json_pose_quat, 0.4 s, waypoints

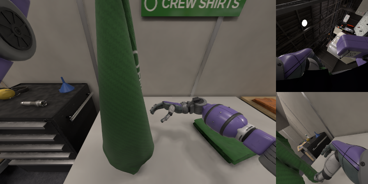R 508 -105 1021, -52 79 -33, 83 55 1, 67, tips 15 6 125, 21 88 126, 4 88 126, -13 89 122. L 379 55 1591, -15 -78 -61, 54 46 -71, 0, tips 13 -42 124, 23 -49 125, 7 -53 127, -13 -47 121. Base. Head 0 32. Camera 152 0 1390, 85 0 -53, 0 -100 0
{"right": {"position": [0.508, -0.105, 1.021], "rotation": [0.508, -0.385, -0.719, -0.276], "gripper": 0.067, "thumb": [0.015, 0.006, 0.125], "index": [0.021, 0.088, 0.126], "middle": [0.004, 0.088, 0.126], "ring": [-0.013, 0.089, 0.122]}, "left": {"position": [0.379, 0.055, 1.591], "rotation": [0.060, 0.287, 0.851, -0.436], "gripper": 0.000, "thumb": [0.013, -0.042, 0.124], "index": [0.023, -0.049, 0.125], "middle": [0.007, -0.053, 0.127], "ring": [-0.013, -0.047, 0.121]}, "base": [0.000, 0.000, 0.000], "head": [-0.001, 0.558]}

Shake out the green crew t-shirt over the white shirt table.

{"right": {"position": [0.496, -0.081, 0.990], "rotation": [0.525, -0.392, -0.691, -0.303], "gripper": 0.070, "thumb": [0.015, 0.005, 0.125], "index": [0.021, 0.089, 0.126], "middle": [0.004, 0.090, 0.126], "ring": [-0.013, 0.089, 0.121]}, "left": {"rotation": [0.061, 0.288, 0.851, -0.436], "thumb": [0.019, -0.077, 0.106], "index": [0.018, -0.028, 0.115], "middle": [0.004, -0.040, 0.119]}, "head": [-0.001, 0.559]}
